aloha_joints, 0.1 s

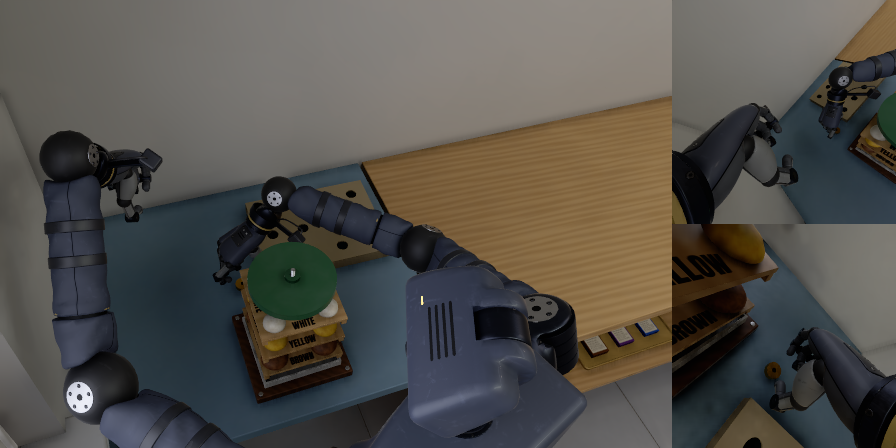R joints 62 15 -56 57 84 -72 -55, 630 -41 36, 0 0 -100, 11 99 0, 28, tips 16 17 106, 16 77 107, 6 43 74, -10 40 66, -21 39 60. L joints 92 21 -45 61 78 -96 -3, 643 126 377, -13 -9 -99, -74 67 4, 24, tips 16 -20 106, 16 -74 108, 6 -43 74, -10 -40 66, -21 -39 60. Torso joints 706. Base. Camera -78 379 1199, 46 -45 -77, -64 -77 7
[1.601, 0.374, -0.780, 1.057, 1.369, -1.682, -0.054, 0.25, 0.016, -0.020, 0.106, 0.016, -0.074, 0.108, 0.006, -0.043, 0.074, -0.010, -0.040, 0.066, -0.021, -0.039, 0.060, 1.087, 0.270, -0.976, 0.996, 1.458, -1.262, -0.967, 0.29, 0.016, 0.017, 0.106, 0.016, 0.077, 0.107, 0.006, 0.043, 0.074, -0.010, 0.040, 0.066, -0.021, 0.039, 0.060, 0.706, 0.000, 0.000, 0.000]

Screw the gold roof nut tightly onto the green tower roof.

[1.601, 0.374, -0.780, 1.057, 1.369, -1.681, -0.053, 0.24, 0.016, -0.020, 0.107, 0.016, -0.073, 0.108, 0.006, -0.043, 0.073, -0.010, -0.040, 0.066, -0.021, -0.039, 0.060, 1.076, 0.263, -0.976, 0.978, 1.455, -1.250, -0.985, 0.29, 0.016, 0.017, 0.107, 0.016, 0.077, 0.108, 0.006, 0.044, 0.074, -0.010, 0.040, 0.066, -0.021, 0.039, 0.060, 0.706, 0.000, 0.000, 0.000]
